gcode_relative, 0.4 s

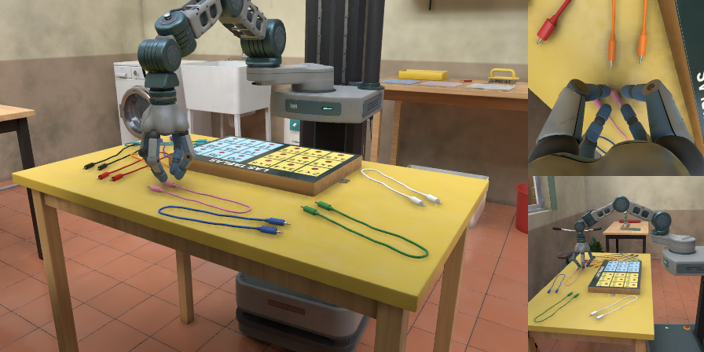R 677 -112 36, 0 0 -100, -16 99 0, 32, tips 0 -25 157, 25 0 157, 0 25 158, -25 0 157. Base. Camera 1471 548 349, -85 -44 -31, -46 89 -1

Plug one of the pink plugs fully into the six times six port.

G91 G1 X-0.8 Y-1.1 Z-12.4 A0.0 B0.0 C0.0 S32.1
